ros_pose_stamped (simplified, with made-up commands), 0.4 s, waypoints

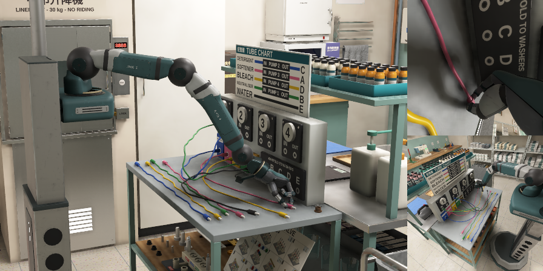R 676 -357 14, 11 -60 -79, 98 18 1, 1, tips 15 36 123, 17 60 125, 6 44 69. Camera -388 -2023 707, 40 89 -22, 91 -41 0
pose: {position: {x: 0.6763, y: -0.3566, z: 0.0143}, orientation: {x: 0.609, y: 0.725, z: -0.204, w: 0.249}}
gripper: {position: 0.0010}
thumb: {thumb_x: 0.0146, thumb_y: 0.0360, thumb_z: 0.1235}
index: {index_x: 0.0167, index_y: 0.0602, index_z: 0.1251}
middle: {middle_x: 0.0064, middle_y: 0.0438, middle_z: 0.0691}

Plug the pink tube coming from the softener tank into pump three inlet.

pose: {position: {x: 0.6744, y: -0.3563, z: 0.0155}, orientation: {x: 0.607, y: 0.728, z: -0.205, w: 0.244}}
gripper: {position: 0.0000}
thumb: {thumb_x: 0.0186, thumb_y: 0.0610, thumb_z: 0.1125}
index: {index_x: 0.0203, index_y: 0.0347, index_z: 0.1128}
middle: {middle_x: 0.0065, middle_y: 0.0438, middle_z: 0.0643}
